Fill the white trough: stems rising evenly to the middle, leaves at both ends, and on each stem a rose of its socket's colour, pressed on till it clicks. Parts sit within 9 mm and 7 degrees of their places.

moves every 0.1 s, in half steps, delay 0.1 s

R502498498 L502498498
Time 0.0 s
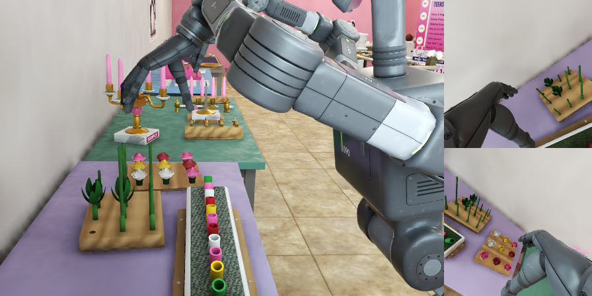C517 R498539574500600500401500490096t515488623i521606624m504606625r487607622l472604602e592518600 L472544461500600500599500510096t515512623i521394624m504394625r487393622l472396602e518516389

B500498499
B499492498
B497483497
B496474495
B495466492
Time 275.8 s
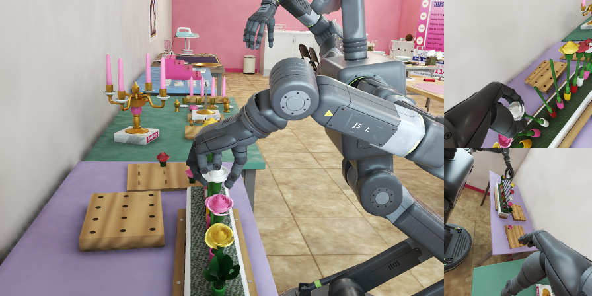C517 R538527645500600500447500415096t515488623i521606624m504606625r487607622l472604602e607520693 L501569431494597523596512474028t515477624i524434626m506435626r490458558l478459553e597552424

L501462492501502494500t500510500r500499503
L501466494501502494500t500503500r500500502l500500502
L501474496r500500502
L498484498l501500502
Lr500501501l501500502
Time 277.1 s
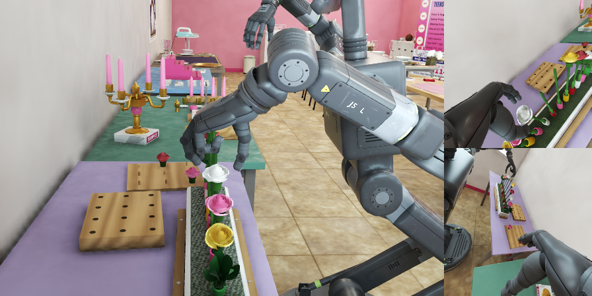C517 R538527645500600500447500415096t515488623i521606624m504606625r487607622l472604602e607520693 L501560428498597523596508473051t515486624i524420626m506420626r490460566l478461560e591550424

Lt500490500i500512500m500512500
Lt500491500i500507500m500506500
Lt500499499i499503499m500502499
Lt501494498i499506498m500505498r500500499l501499499
Lt500499500i500501500m500501500r500500501l501500500
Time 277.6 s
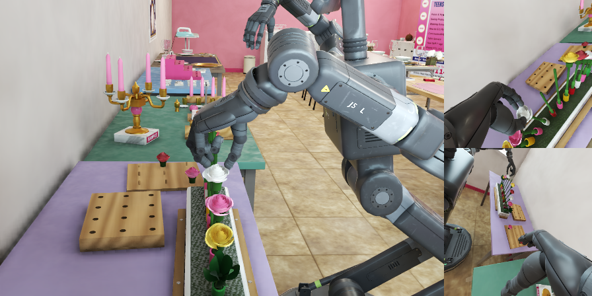C517 R538527645500600500447500415096t515488623i521606624m504606625r487607622l472604602e607520693 L501560428498597523596508473021t515472624i524437625m506436625r490460566l478461560e591550424

L500504500502500498500t500495499i500503499m500503499r500500499l501500499
L498508500502500496500t501490498i499504499m500504499r500500497l500500497
L498512500t501486496i499507498m499507497l501500497
L499512504t500493498i500503499m500504499r500500497l501500497
L501516504t499500500i500498501m500501500r500500497l501499498
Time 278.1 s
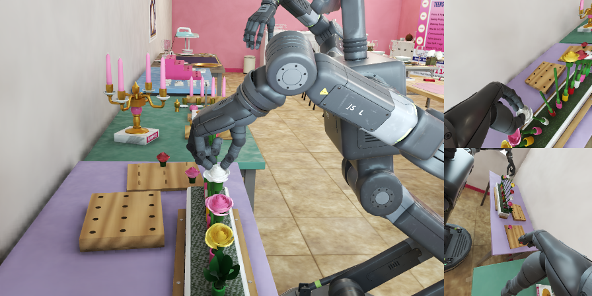C517 R538527645500600500447500415096t515488623i521606624m504606625r487607622l472604602e607520693 L501561428500597524596507473008t516465623i523443624m506439624r490460563l479461557e591550424

L499518504500500498500t499500500i500498501m500501500l500500498
Lr500499498l500499498
Lt500499500r500499498
Ll500499499
Lt500499500r500499499l500499499
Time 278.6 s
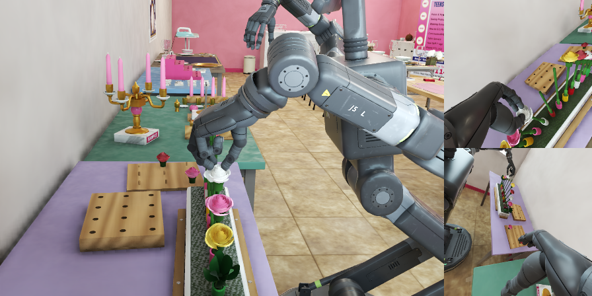C517 R539527645500600500447500415096t515488623i521606624m504606625r487607622l472604602e607520693 L501562429499597524596508473009t516465623i523442624m506441623r490459559l479460554e592550424

hold
hold
L499498496t500502501i501497501m500497502l500500501
L499478494t499514502i501485502m501485503r500500502
L490460501t499528502i501473502m500472503r500501504l501502505
L482454512500498500500t500529501i500472500m500474501l500501504
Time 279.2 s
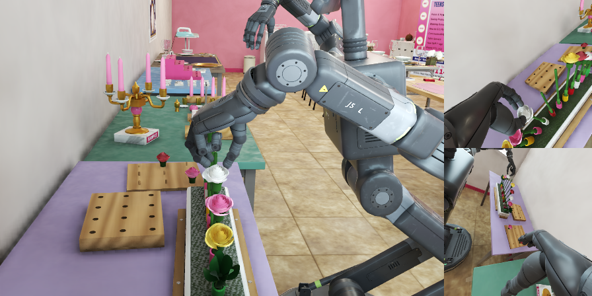C517 R538527645500600500447500416096t515488623i521606624m504606625r487607622l472604602e607520693 L501559428500597525596507473027t515474624i524432626m506431625r490458560l478459554e590549424

L469464536498496500500m500483499
L458478559498496500500t500508499r500500502l500500502
L448494578498496500500l501501502
L442504591496494499500r500500502l500500501
L445512598496492499500r500500502l500500501
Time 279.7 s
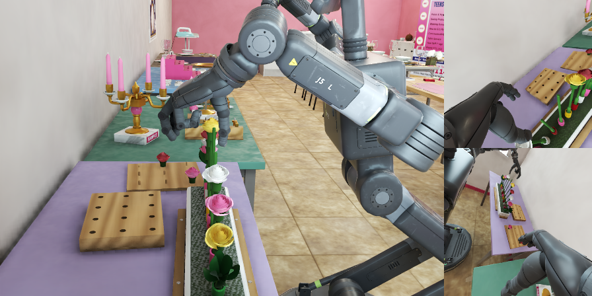C517 R538527645500600500447500415096t515488623i521606624m504606625r487607622l472604602e607520693 L489553444500597522597506477074t515498624i524409626m506408625r490459564l479461559e580545424

L448514602496492501500
L453518601496492501500
L455520601498490502500e454486510
L458522604496490499500e448480513
L460522604496490499500
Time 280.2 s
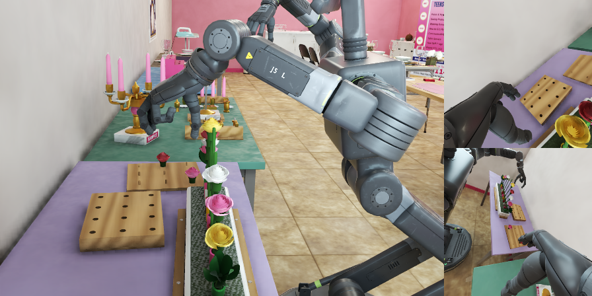C517 R538527645500600500447500415096t515488623i521606624m504606625r487607622l472604602e607520693 L476559471498598519599505485074t515498624i524409626m506408625r490459566l478461560e567542428

L463524602496490499500
L464524604496490501500
L468524605496490501500
L470526607496488499500e426482545
L473526603496488499500e427480551
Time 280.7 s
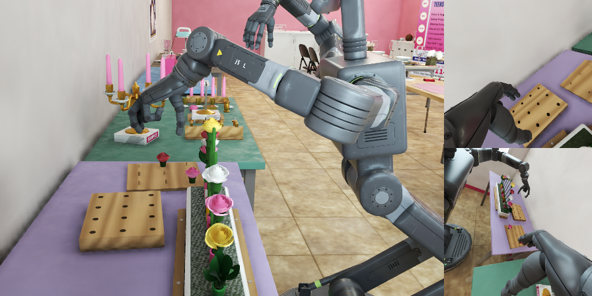C517 R538527645500600500447500415096t515488623i521606624m504606625r487607622l472604602e607520693 L467565496497599515600504493074t515498624i524409626m506408625r490459566l478461560e552539434

L474524606496488501500e426480559
L476528606496490501500e425482569
L478528606494490499500
L482526607494488499500
L484528607496488501500
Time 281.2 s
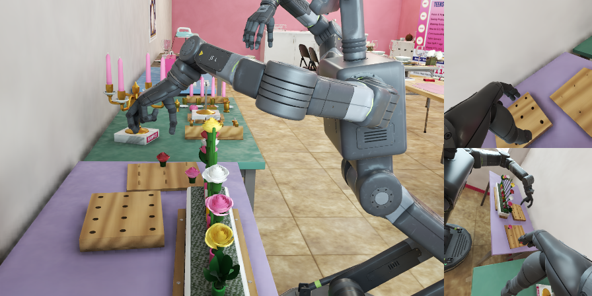C517 R538527646500600500447500415096t515488623i521606624m504606625r487607622l472604602e607520693 L460573524496599509600504503074t515498624i524409626m506408625r490459566l478461560e532534451

L486528605496490501500
L488528605496490499500e446498602
L490530606496490499500e454496607
L492530606496490501500e462502610
L494534606496492501500e467512613
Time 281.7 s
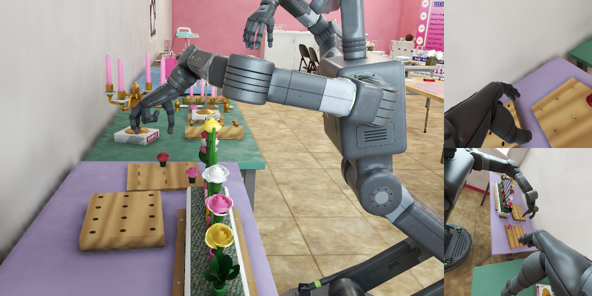C517 R538527646500600500447500415096t515488623i521606624m504606625r487607622l472604602e607520693 L456581553496600504599504512074t515498624i524409626m506408625r490459566l478461560e516533478

L497534604498492502500e475516614
L501536603498492500500e485518613
L503538601498492500500e493524618
L506544598496492501500e501540613
L506550592498494502500e506566606
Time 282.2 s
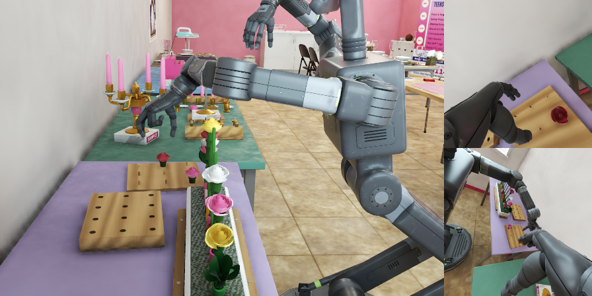C517 R538527646500600500447500415096t515488623i521606624m504606625r487607622l472604602e607520693 L455591581496600501598504520074t515498624i524409626m506408625r490459566l478461560e510537508

L507554573500496502500e511570586
L507558551498496502500
L505548527
L503536508
L502518498502500500500e499522504
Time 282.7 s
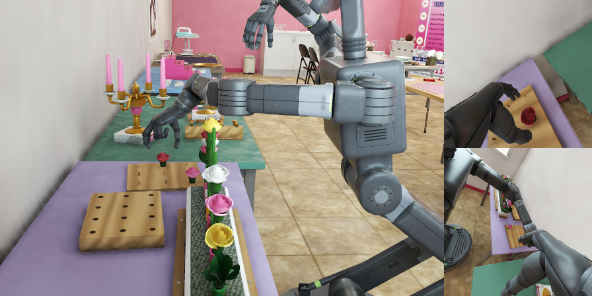C517 R538527646500600500447500415096t515488623i521606624m504606625r487607622l472604602e607520693 L456606597495600498597505523074t515498624i524409626m506408625r490459566l478461560e512552529

hold
hold
hold
hold
L502498498
L502498496
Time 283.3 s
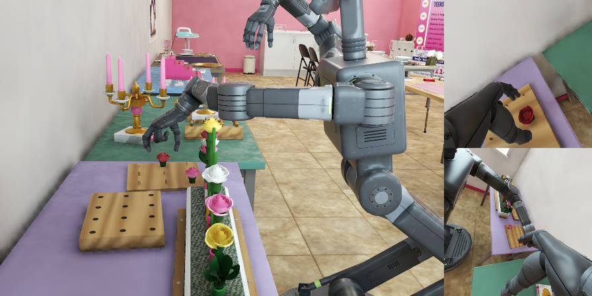C517 R538527646500600500447500415096t515488623i521606624m504606625r487607622l472604602e607520693 L456607597495600499597505523074t515498624i524409626m506408625r490459566l478461560e512554528

L505498495
hold
hold
hold
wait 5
L502510498t500495500i500504500m500505500
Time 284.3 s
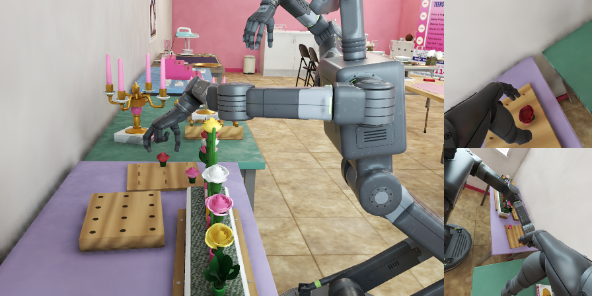C517 R538527646500600500447500415096t515488623i521606624m504606625r487607622l472604602e607520693 L456607596495600499597505523074t515498624i524409626m506408625r490459566l478461560e512554528

L500526500t500490500i500509500m500510500
L500538500t500488500i500511500m500512500
L500540500500498500500t500489500i500511500m500512500
L500532498t500490500i500512500m500512500e507532509
L500524498t500490500i500512500m500512500e507530505
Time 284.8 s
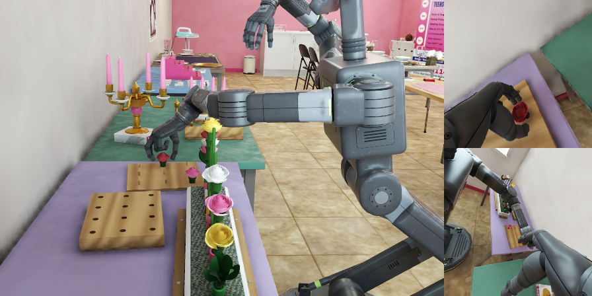C517 R538527646500600500447500415096t515488623i521606624m504606625r487607622l472604602e607520693 L456616597495600499597505524046t515484624i524422626m506423625r490459566l478461560e513559529

Lt500491500i500513500m500512500
L502500498t500490500i500512500m500511500
Lt500490500i500507500m500505500
Lt500500499i499503499m500500499
Lt501496499i499506498m500501499r500500499l501500499
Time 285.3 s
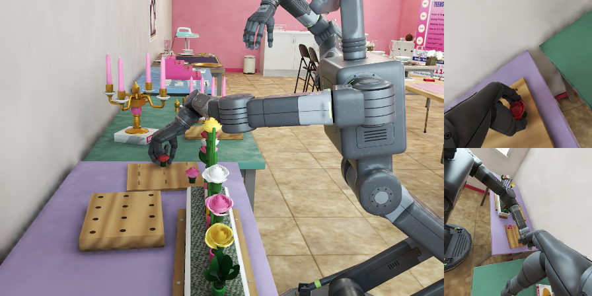C517 R538527646500600500447500415096t515488623i521606624m504606625r487607622l472604602e607520693 L456618597495600499597505524023t514474625i525435627m506438626r490459566l478461560e514562529

Lt502494498m500502499r500500497l501500497
Lt502492498i499506498m500503499
Lr500500497l500500497
Lr500500497
Lt501495500m500503499l500500498
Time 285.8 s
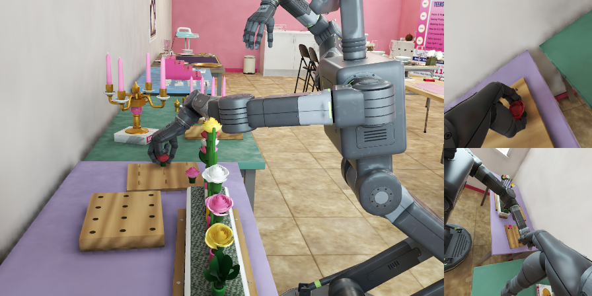C517 R538527646500600500447500415096t515488623i521606624m504606625r487607622l472604602e607520693 L456618596495600499597505524020t515472623i524436625m507438625r490459561l479461556e514562529

Lt501496500r500500497l500499498
L502494498
L502478498
L502458498t501494499r499499499l500499498
L503436494
L504420488500502500500
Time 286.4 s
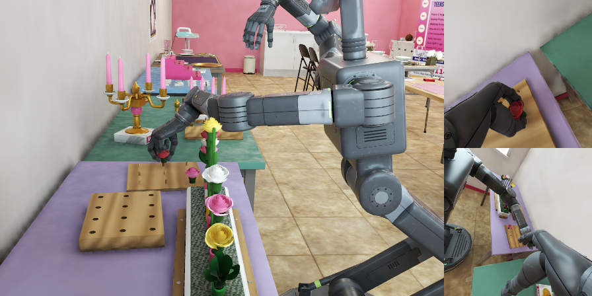C517 R538527646500600500447500415096t515488623i521606624m504606625r487607622l472604602e607520693 L456614596495600499597505524018t515472624i524438625m507440624r490459558l478459553e513560529

L507404475502504500500e486440468
L511398461502504500500e486434452
L515398445502504500500e488442440
L518404438502506498500t500495499i500504500r500499499e491454432
L521410430502506498500e494458425
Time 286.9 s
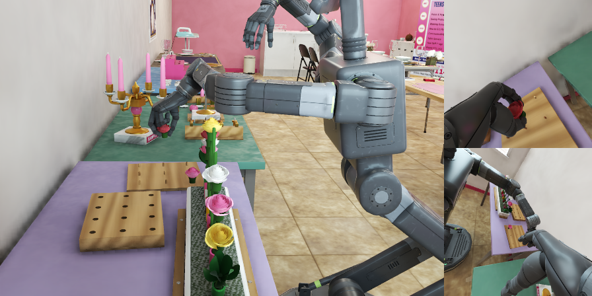C517 R538527646500600500447500415096t515488623i521606624m504606625r487607622l472604602e607520693 L458590589495600500598505522017t515471624i524438625m507440624r490459558l478459552e510547518

L522416424500506500500e500462421
L523422416500506500500e505466418
L525426413502506500500e511466415
L528434409502506500500
L528434407502506500500
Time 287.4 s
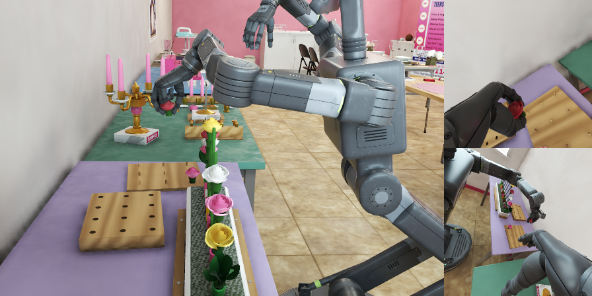C517 R538527646500600500447500415096t515488623i521606624m504606625r487607622l472604602e607520693 L464569569495600502599505516017t515471624i524438626m507440624r490458557l478459552e511537495

L529442403502508498500
L527446403500508498500
L529450401500508500500
L531454399502506500500e544494411
L532458395502506500500e552494410
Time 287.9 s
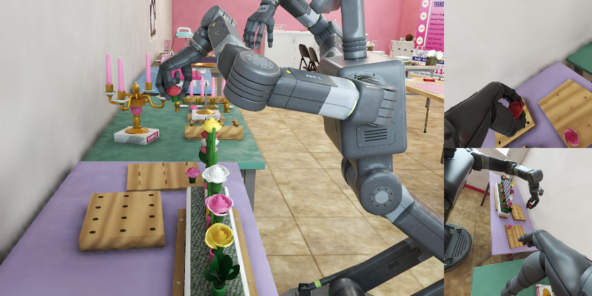C517 R538527646500600500447500415096t515488623i521606624m504606625r487607622l472604602e607520693 L471554543494600504599505509017t515471624i524438626m507440624r490458557l478459552e518533471

L530460395502508500500
L530466393502508500500t502496499i499505498
L532470393502508500500
L532474391502508500500
L532478391502506500500
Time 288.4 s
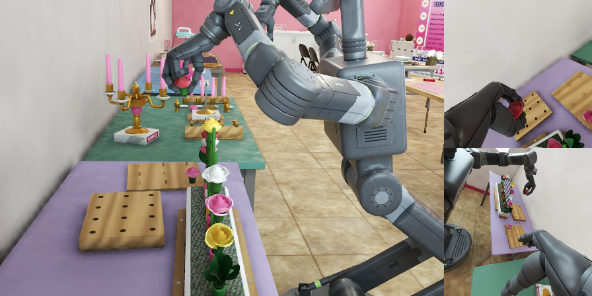C517 R538527646500600500447500415096t515488623i521606624m504606625r487607622l472604602e607520693 L479544515494600506600506503017t515471624i524439625m507440624r490458557l478459552e534535448

L530484391502506500500e581514438
L530488391502506500500
L532492391502506498500
L532496391500506498500
L530502391500506500500
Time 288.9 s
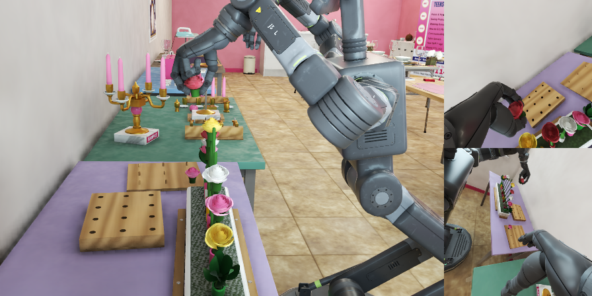C517 R538527645500600500447500415096t515488623i521606624m504606625r487607622l472604602e607520693 L489540484494599509600506496017t515471624i524439625m507441624r490458557l478459552e561541430

L530506391502506500500
L532514393502506500500
L529520397
L526526409500502500500
L522532422500504500500
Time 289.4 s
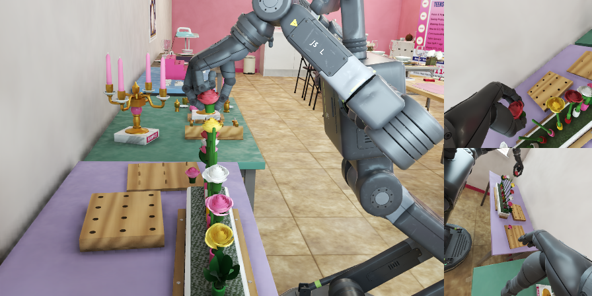C517 R538527645500600500447500415096t515488623i521606624m504606625r487607622l472604602e607520693 L496543458494599511599507492017t515471624i524439625m507441624r490458557l478459552e579546425

L515536449
L508538473
L503538490
L500534500
L499520504t500495500i499503500m499502500
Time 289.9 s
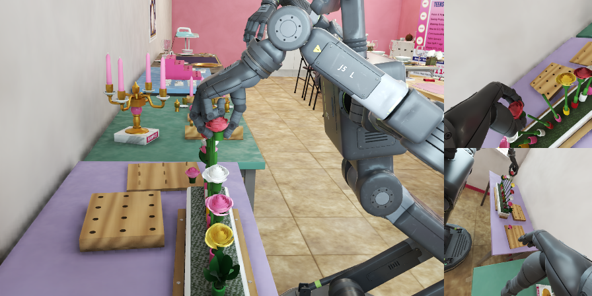C517 R538527645500600500447500415096t515488623i521606624m504606625r487607622l472604602e607520693 L500554445494599511599507490017t515471624i524439625m507441624r490458557l478459552e593547424

hold
hold
hold
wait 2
L498498502
L496498503
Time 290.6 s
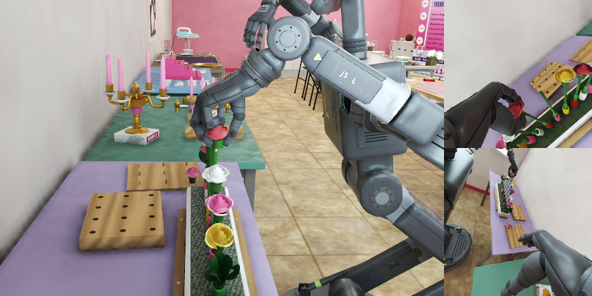C517 R538527645500600500447500415096t515488623i521606624m504606625r487607622l472604602e607520693 L500556446494599511599507490017t515472624i524438626m506441625r490458557l478459552e594547424

hold
hold
hold
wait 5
L498504502502500502500
L498510502504500502500i499506499
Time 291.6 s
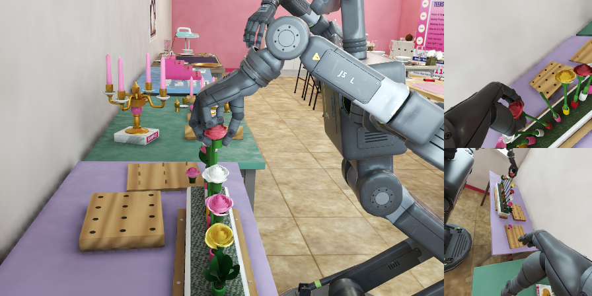C517 R538527645500600500447500415096t515488623i521606624m504606625r487607622l472604602e607520693 L500556446494599511599507490017t515472624i524438626m506441625r490458557l478459552e593547424

L498512504504500502500
L498510504503500504500
L498508504
L498506502
L498506502
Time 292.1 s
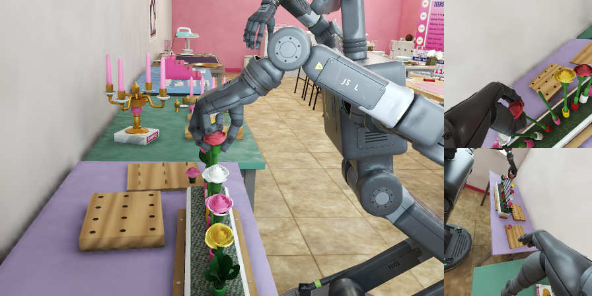C517 R538527645500600500447500415096t515488623i521606624m504606625r487607622l472604602e607520693 L499559447491599514599510490017t515472624i524438626m506441625r490458557l478459552e596547424

L498506500
L500506500
L500506502
L500504502
hold
